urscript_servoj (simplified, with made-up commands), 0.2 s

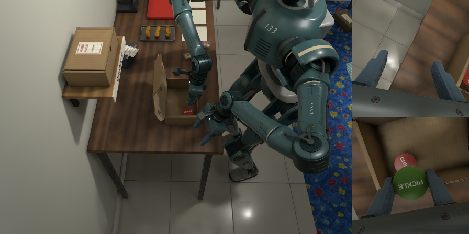R joints 95 5 -110 102 -98 74 -67, 382 39 116, 16 -4 -99, -24 -97 0, 48. L joints 104 64 -123 137 -130 66 -96, 399 234 146, 47 0 -88, 0 -100 0, 68. Torso joints 405. Base. Camera 591 720 1078, -11 -53 -84, -97 23 -2
right: servoj([1.6655, 0.0818, -1.9113, 1.7861, -1.7124, 1.2919, -1.1639])
right: rq_move(144)
left: servoj([1.8156, 1.1147, -2.1393, 2.3928, -2.2710, 1.1565, -1.6763])
left: rq_move(97)
set_torso([0.405])
set_base([0.000, 0.000, 0.0000])

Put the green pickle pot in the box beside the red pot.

right: servoj([1.6574, 0.0419, -1.9033, 1.7546, -1.7099, 1.2961, -1.1665])
right: rq_move(147)
left: servoj([1.8154, 1.1137, -2.1390, 2.3929, -2.2710, 1.1568, -1.6757])
set_base([0.000, 0.000, -0.0003])
